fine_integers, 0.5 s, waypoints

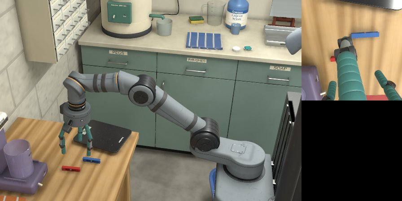R 702 7 105, 8 1 -100, -77 -63 -7, 96. Camera 201 1145 1138, 15 -82 -55, -98 -19 1
70208,703,10513,-27971,13262,-988,9626

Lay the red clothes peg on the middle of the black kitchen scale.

72870,2593,7100,-27191,14579,-1341,9571
